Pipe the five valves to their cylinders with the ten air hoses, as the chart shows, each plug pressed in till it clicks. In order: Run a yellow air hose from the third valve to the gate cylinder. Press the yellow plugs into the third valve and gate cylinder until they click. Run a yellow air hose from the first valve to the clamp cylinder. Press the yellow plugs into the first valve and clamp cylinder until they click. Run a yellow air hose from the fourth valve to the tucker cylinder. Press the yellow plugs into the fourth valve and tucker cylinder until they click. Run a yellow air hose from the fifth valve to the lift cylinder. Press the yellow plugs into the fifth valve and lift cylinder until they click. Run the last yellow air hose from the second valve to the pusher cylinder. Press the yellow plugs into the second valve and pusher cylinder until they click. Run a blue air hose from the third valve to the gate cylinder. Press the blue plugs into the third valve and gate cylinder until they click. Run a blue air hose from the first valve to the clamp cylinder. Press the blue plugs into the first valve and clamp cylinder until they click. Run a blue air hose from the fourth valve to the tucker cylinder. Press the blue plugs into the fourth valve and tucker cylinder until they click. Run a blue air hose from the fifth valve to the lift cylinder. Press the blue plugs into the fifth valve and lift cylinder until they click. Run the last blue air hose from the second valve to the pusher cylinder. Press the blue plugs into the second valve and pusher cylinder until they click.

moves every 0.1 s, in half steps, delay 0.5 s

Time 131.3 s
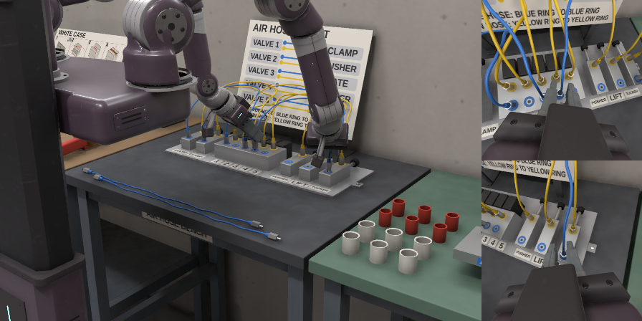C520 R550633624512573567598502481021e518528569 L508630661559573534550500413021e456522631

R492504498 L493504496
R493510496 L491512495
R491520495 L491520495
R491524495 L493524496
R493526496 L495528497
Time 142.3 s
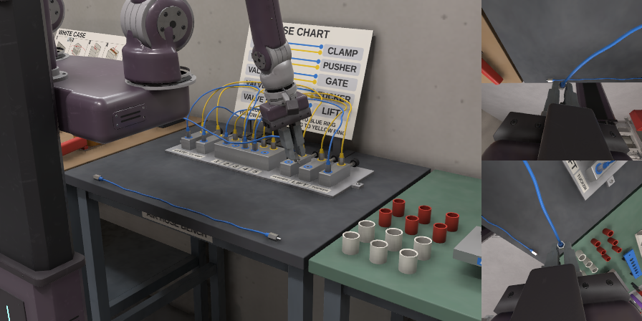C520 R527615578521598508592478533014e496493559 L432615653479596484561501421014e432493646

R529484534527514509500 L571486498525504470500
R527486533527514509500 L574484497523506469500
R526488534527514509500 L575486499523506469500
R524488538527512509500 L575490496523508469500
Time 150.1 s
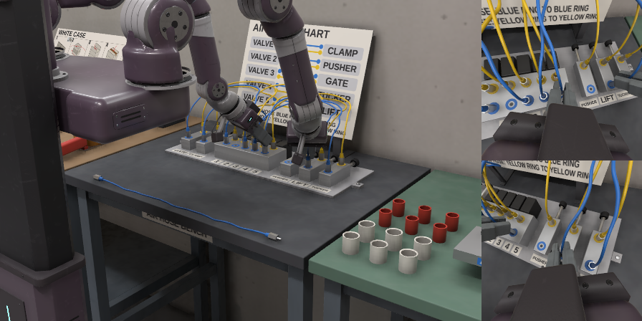C520 R538634634509573568599502484009e510529575 L514632656559573534550500414009e460524626

R497494498500500500515 L498494499501500498515
hold
hold
hold
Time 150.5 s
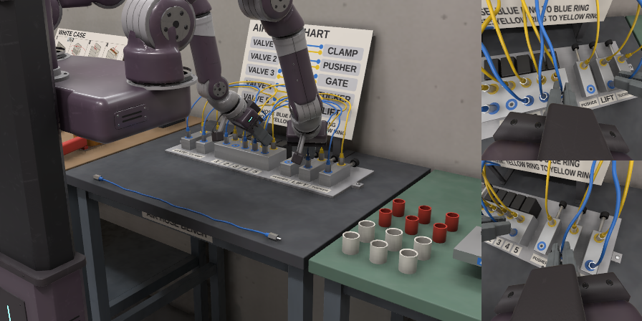C520 R538634634509573568599502484009e510529575 L514632656558574534550500414009e460523626

R498498496 L494498499
R495482481500504500500 L479482492
R491466460498506499500 L462466482499504502500
R487458448490500497500 L449458476498512508500
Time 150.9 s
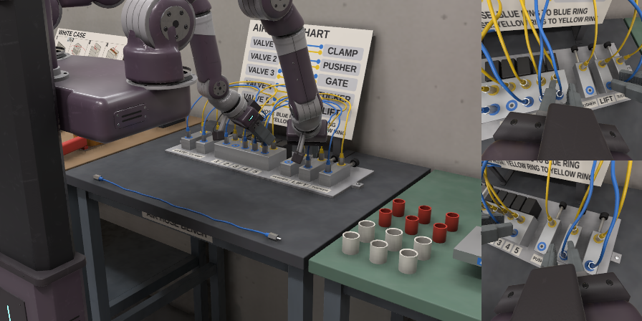C520 R538633634510573568599502484024e510528575 L514631656559573534550500414024e460523626

R484460444481496493500 L441462478497518517500
R483470446474492494500 L437472485495522525500
R483482450469488493500 L433484490492524528500
R484490453469484493500 L432492492494526529500
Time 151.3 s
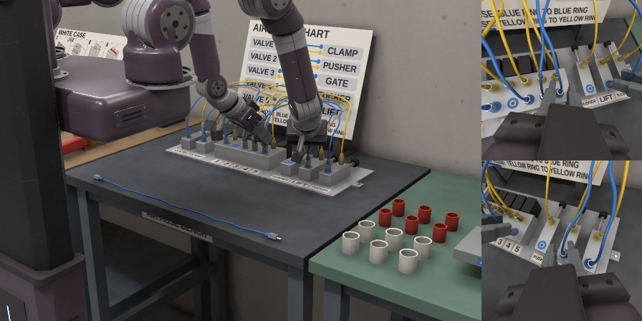C520 R538632632510573567599502483024e510526574 L513630655559573534550500414024e459521626

R482494452469484493500 L429496495496526530500
R481496449467484492500 L427498494495524532500
R480496448467484492500 L427498494497524533500
R480496451469484493500 L427498494498524531500
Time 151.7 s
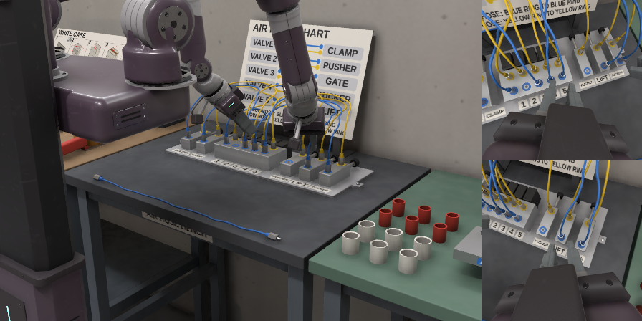C520 R536624620512580559599496485024e507514569 L501622650554580526540503408024e455509628

R480496451469482493500 L427498494498524531500
R480496451469482493500 L426498495499522532500
R481496449469484493500 L426500495502522532500
R481496449469484493500 L427500494502524532500
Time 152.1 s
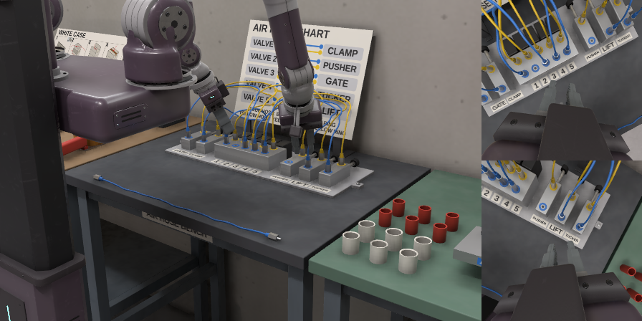C520 R533623609511591541599488499024e505506569 L486621649539591513521505402024e449501632

R481498449469482493500 L425500490502524532500
R480498448469482493500 L423500492504522533500
R480496448469482493500 L422500493505522531500
R480496448469482493500e496496526 L422498493507522532500
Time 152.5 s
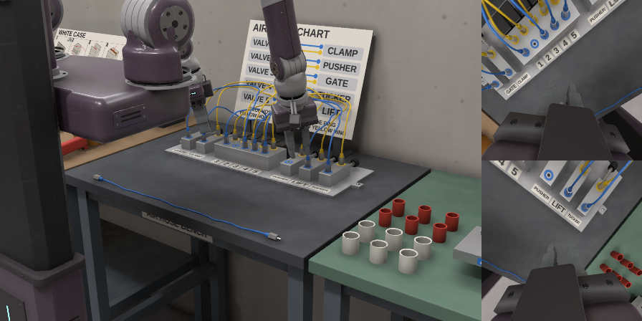C520 R529622598513597519597484517024e503499571 L469620648517598507500507400024e445496634

R478498447467484492500 L419500491508522533500
R479500445468482490500 L419502491509524531500
R477502444468482490500 L420504494509522531500
R477508444467482489500 L418510493511522532500
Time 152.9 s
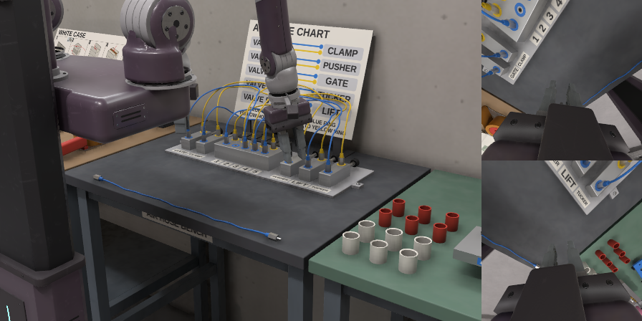C520 R525621587517599499593484533024e502497574 L454620646495600507481506402024e445495633

R477514444468480488500 L418516493513522533500
R480522448470480487500 L421524492514520532500
R480530451470480487500 L423530492515520530500
R480536451472478485500 L427536494516520528500
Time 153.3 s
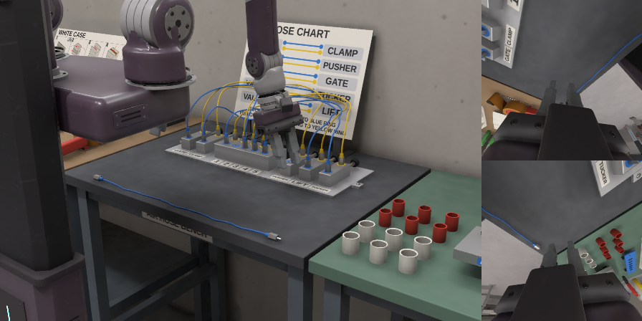C520 R522621577523596482588487546024e500497578 L440620645477596514465505406024e445496631

R481540454473478484500 L431540494516520528500
R481540458475478483500 L434540493515518525500
R483538462480480486500 L441538493515514521500
R486534466487488490500 L448534494511506513500
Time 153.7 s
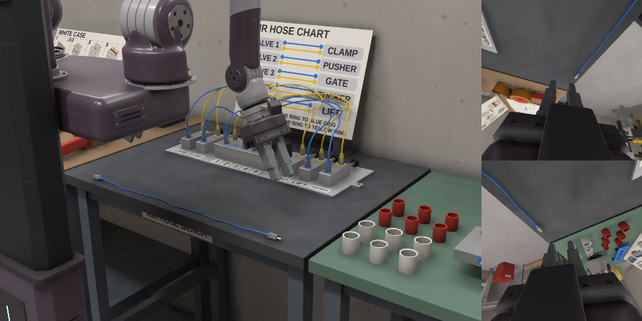C520 R518624565535587465579493561024e496505583 L423624643459587526450503413024e449504629

R487528471 L456528495505498508500e504552509
R491516483498498499500 L474516496
hold
hold
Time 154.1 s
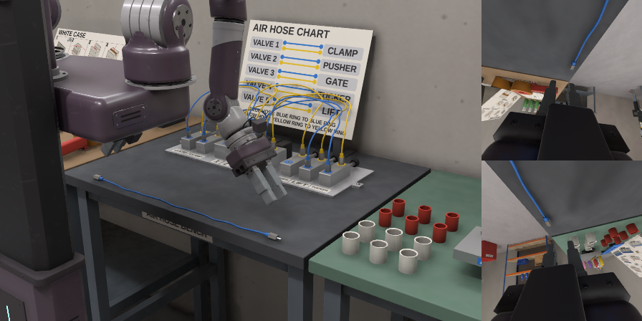C520 R515633555551574456567498574024e489522590 L409632642447574541438500421024e455523624

hold
hold
hold
hold
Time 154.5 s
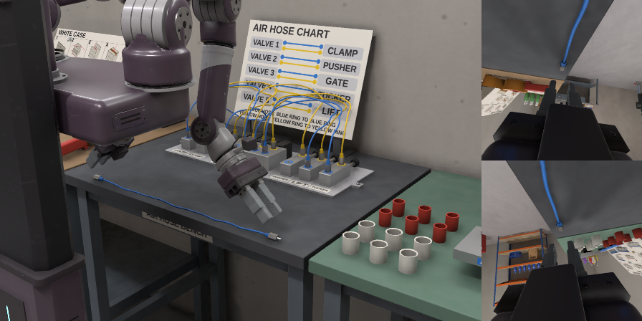C520 R513639549557568454563500578024e486532591 L400639641443568546437500422024e456535623

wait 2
R499524502500500500496 L502524501500500500496
R501546505 L504546505
R502544504 L502544504
R499532502 L502532501
R497518498 L498518499
R497506498 L498508499
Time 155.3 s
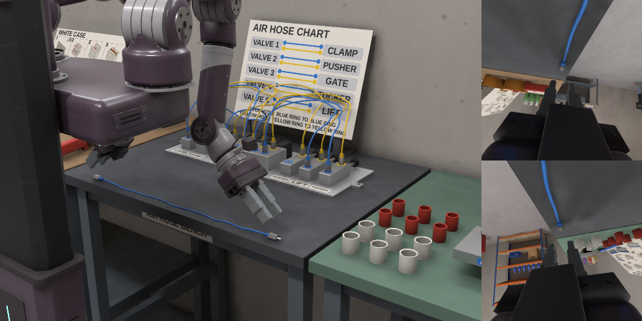C520 R513639549557568454563500578024e486532591 L400639641443568546437500422024e456535623

hold
hold
R500500500500500500480 L498498499501500498480
hold
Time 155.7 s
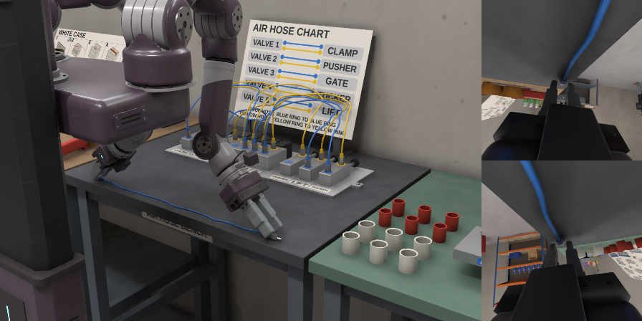C520 R513649550557568454563500578020e486542591 L401648642442568546437499422020e455544624

hold
hold
R498494499 L501496498
R497474501502502501500 L502476497498498499500
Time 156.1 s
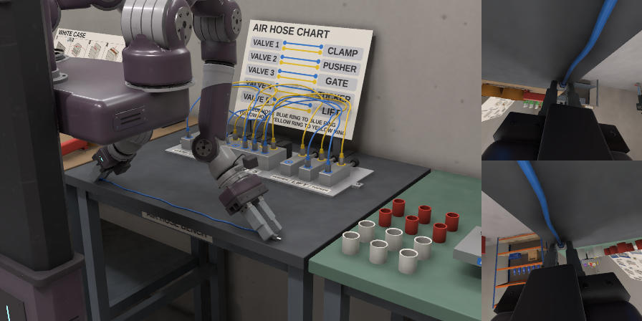C520 R513649550557568454563500578020e486542591 L401649642443568546437499422020e455545624

R495452504503502502500 L505454496498498496500
R497434510509506505500 L510436499496492491500
R500424516514512511500 L517428503493486484500
R506432525520518514500 L527436509491482476500
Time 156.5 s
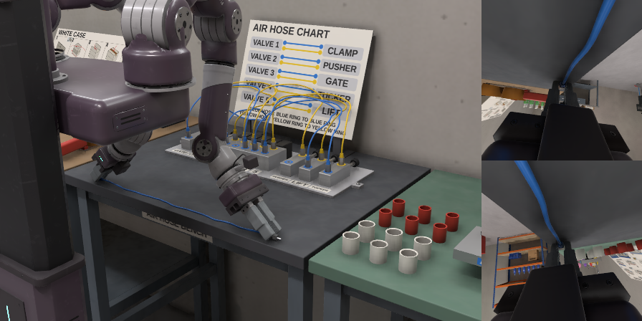C520 R513649550557568454563500578014e486542591 L401648642443568546437500422014e455544624

R514446532523520516500 L535448516490478473500
R518456536525520517500 L538458518491476472500
R518462536526522515500 L538464518491478472500
R516464535527522514500 L537466520494478471500
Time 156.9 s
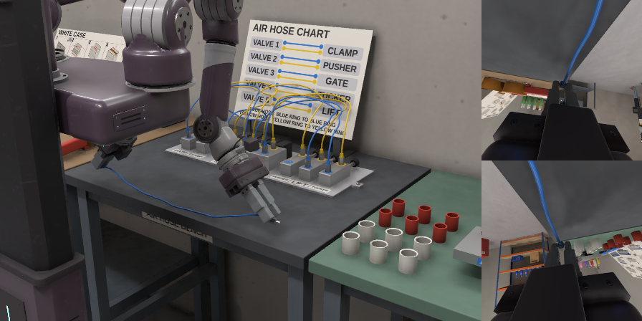C520 R512638552553573456565498576014e486531590 L403638642445573542441501419014e455534625

R514466534527520514500e528444468 L535466519495476469500
R514468534528520512500 L536468517495476469500
R515470537530522513500 L538470518495478469500
R515472537531522511500 L539474516495478469500
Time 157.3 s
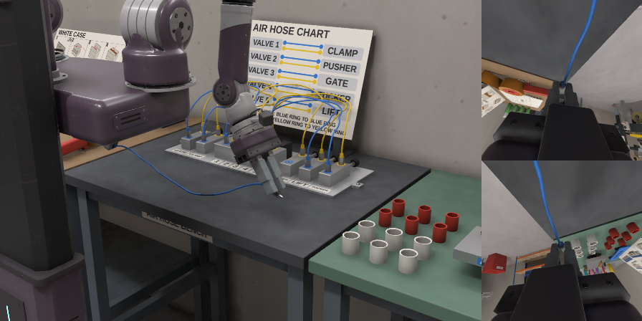C520 R515627560537586464576495565014e494510583 L410627645456585529455507411014e447512633

R516474540529520510500 L541474517497476470500
R512478542529520510500 L545476518498476468500
R513478548530520509500 L549478520498478468500
R515478553531520507500 L551480519500480469500
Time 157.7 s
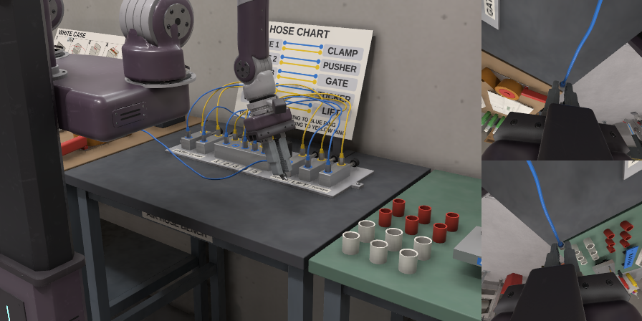C520 R518620568523595478586491550014e499497576 L419620649473594519474512404014e437498638

R514482558531520507500 L556480519501480468500
R513484559531518507500 L558482520501478468500
R512486558533518508500 L558484520501478468500
R514486558534520506500 L559486519502480466500
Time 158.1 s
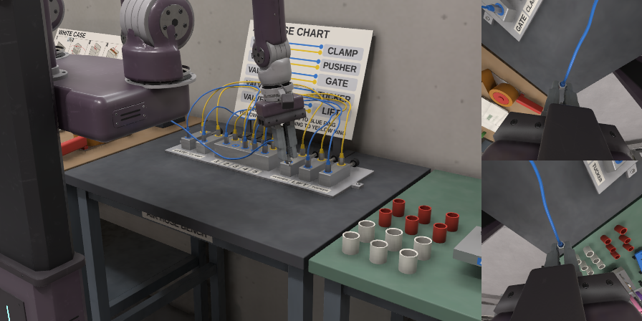C520 R522615577513599496594489533014e503490570 L428615654492599514494514401014e428490638

R513486557534518506500 L559486519503480464500
R510486557534518506500 L556484519503480464500
R508488556532518505500 L556486519504482465500
R507490555530516504500 L556490515504484470500
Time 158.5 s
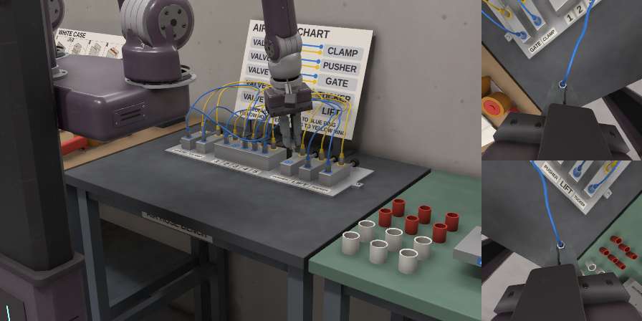C520 R525611590508598517598489516014e504488568 L441612658513598515513514402014e420489633

R499492556528512503500 L558492509503486472500
R491498558525510501500 L562496505504486474500
R483504564524510503500 L570500500505488475500
R472510570524512503500 L577510492504488474500
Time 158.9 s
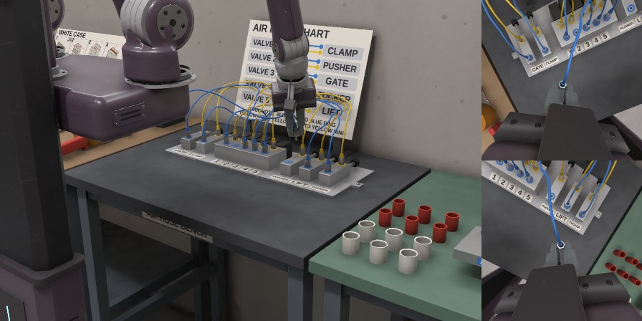C520 R528609603508592539600492499014e504490566 L454609663534592521531510405014e413495625

R466518573524510503500 L581518490504488474500
R477536573520506502500e490528520 L577536500504492481500e556550515
R495556567512504500500 L567554512503496490500
R508568553 L549564520
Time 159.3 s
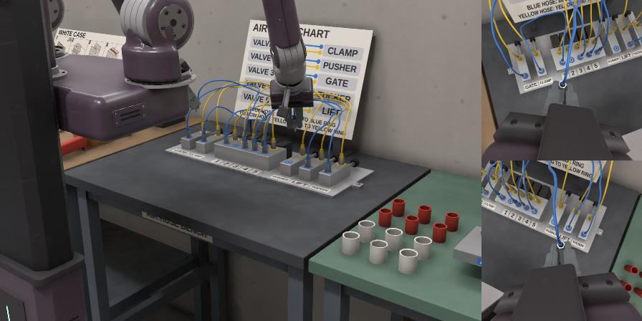C520 R527608618510581557599496487014e502496569 L469609665550582529544505410014e413504621

R512566538 L532562521501500498500
R506560517e509538517 L514554511e535544528
R500554504500500500500 L502544501
R497544498 L497534498
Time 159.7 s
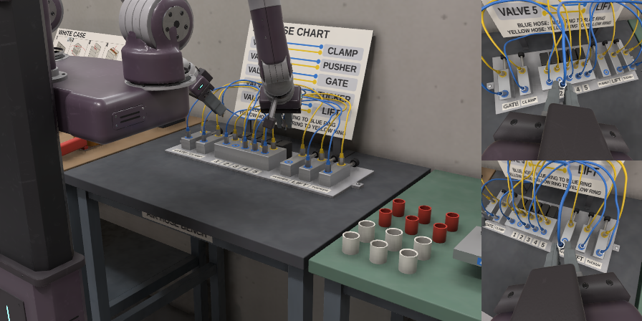C520 R523614632513574566598500481014e500504574 L484615666558574533550500413014e421511622

R496534495 L497526498
R497520498 L498514499
hold
hold
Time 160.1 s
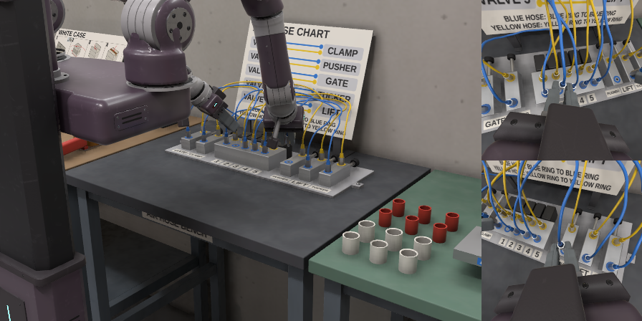C520 R526628639513573567598500481014e502519581 L491627670559573534550500413014e429524628

hold
hold
R499504497502500501500 L497506498
R500512496501500503500 L497514498
